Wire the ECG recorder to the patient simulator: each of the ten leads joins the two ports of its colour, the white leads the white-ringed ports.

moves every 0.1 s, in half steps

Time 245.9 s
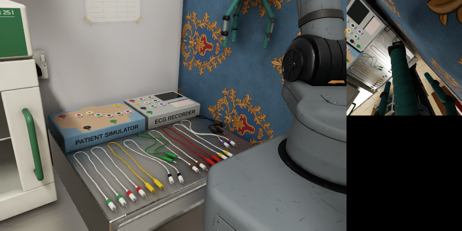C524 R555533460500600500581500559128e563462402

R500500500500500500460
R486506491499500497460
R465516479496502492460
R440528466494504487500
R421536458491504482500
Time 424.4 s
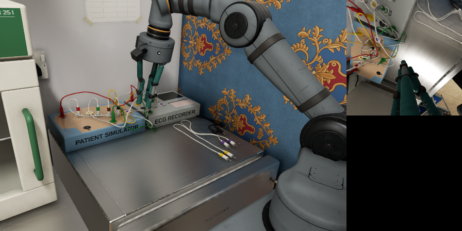C524 R486575443484599506596514524020e539513400

R607514490481504476500
R607514490479504476500e526498517
R605520490478504478500
R605524490478504478500
R605526490478504478500
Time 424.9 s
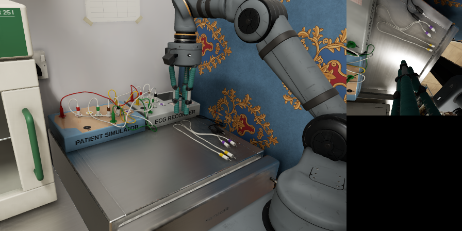C524 R515580440503599487598499519020e548511403

R603528489480504478500
R599532490481504476500
R595536488481504476500
R580540490480504478500
R563540490480504478500
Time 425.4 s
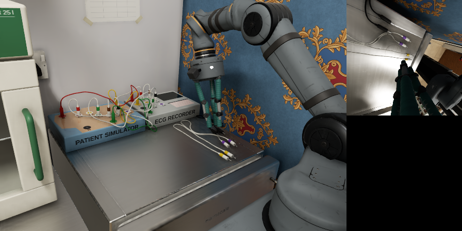C524 R540590437521593469597483516020e554513409

R539532490483504481500
R520524492489502488500
R510516495496500494500
R503508497499500497500
hold
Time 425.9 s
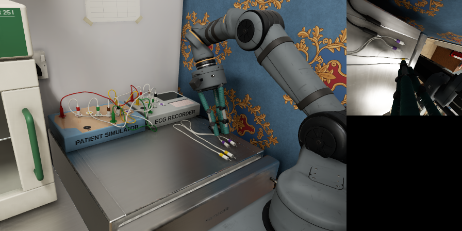C524 R544595435528588462596477516020e552517414

hold
hold
hold
R507514492492500493500
R514530484482502485500
R517540482476502483500
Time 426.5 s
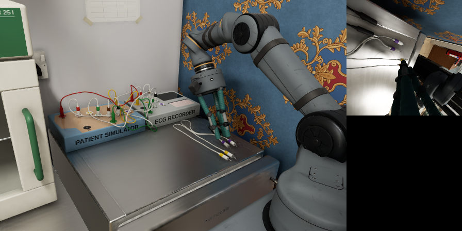C524 R545598433532584456595473517020e549520417

R517540482474502483500
R512536485480500485500
R508532490487500489500e482540521
R506524494e497528508
R503516497
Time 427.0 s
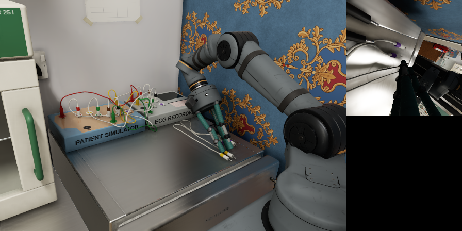C524 R548607430540572443591466521019e544531425

hold
hold
hold
hold
hold
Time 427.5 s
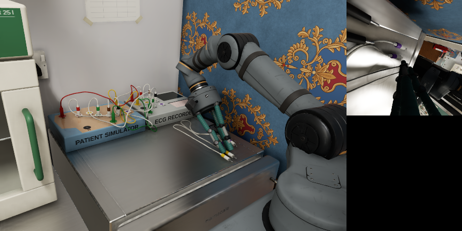C524 R548608430541572443591465521019e543532425

R500496500
R499486502502500501500
R495468507512500508500
R490456511522500516500
R486452516525500519500
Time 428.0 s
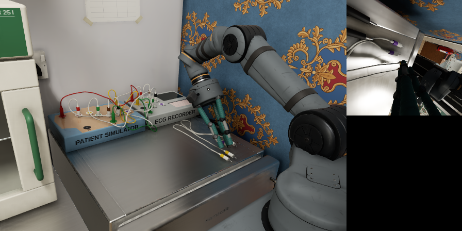C524 R547602432536579450593469519020e547525420

R482458521523500519500
R483472519516500514500
R490484511510500508500
R496494505
hold
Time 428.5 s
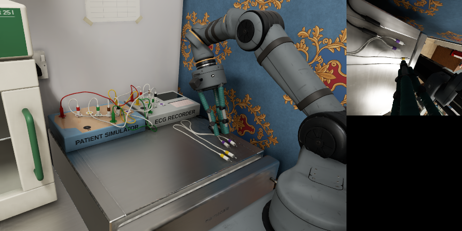C524 R544595435528588462596477515020e552517414

hold
hold
hold
R512510485503500503491
R522520472507500505500
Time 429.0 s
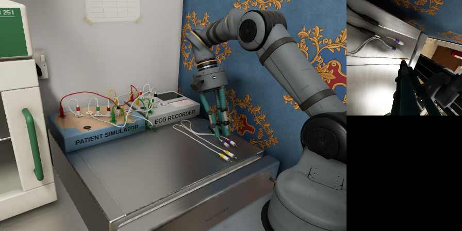C524 R546597433527589463596477515018e553517413

R532524462508500507500e546494452
R530526462508498507500e546494446
R528530463508498507500e538488452
R526532467508500507500
R522530474506500506500
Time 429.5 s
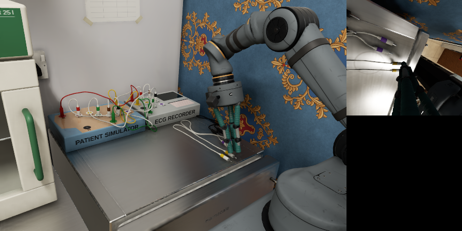C524 R553605423522593471597482514011e564514400

R515524482505500504500e515486480
R508520490e506486494
R501514496
R501506498499500502500
hold
